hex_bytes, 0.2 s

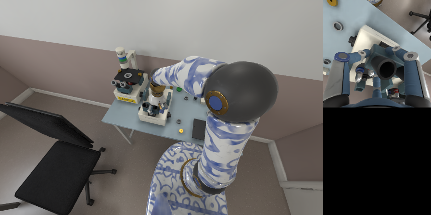R -31 554 366, -7 100 2, -97 -7 25, 45, tips 0 -26 144, 28 14 145, -31 17 145. Base. Camera 715, 0 83 56, 100 0 0

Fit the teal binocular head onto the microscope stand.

8197E589F7DB814802C91800800800800800800800800800800800800
